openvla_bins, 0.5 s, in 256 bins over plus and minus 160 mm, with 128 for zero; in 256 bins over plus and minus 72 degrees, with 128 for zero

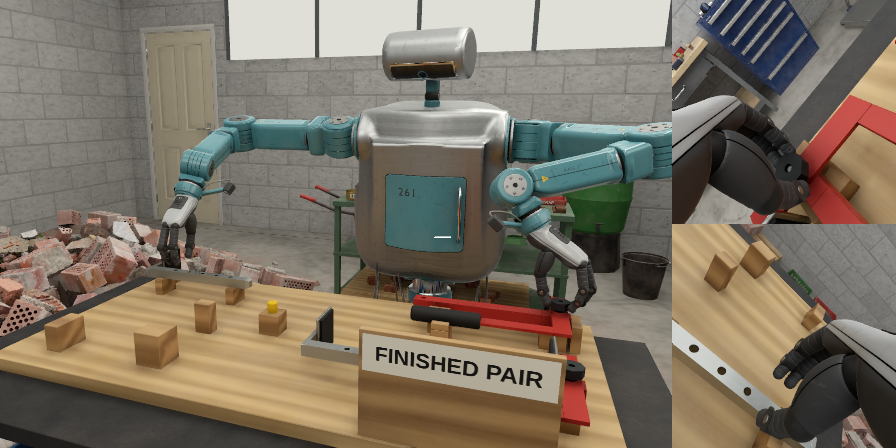R -352 73 1180, 0 98 22, -34 20 -92, 36, tips 15 22 124, 21 72 125, 4 73 125. L 401 140 929, 0 98 21, -85 -12 52, 26, tips 16 -26 124, 21 -68 125, 4 -67 124. Base. Camera 1222, 0 -98 -22

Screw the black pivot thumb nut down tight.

128 128 128 128 128 128 95 128 128 128 128 128 128 128 128 128 128 129 128 128 207 145 26 129 119 124 127 135 125 128 131 127 128 128 128
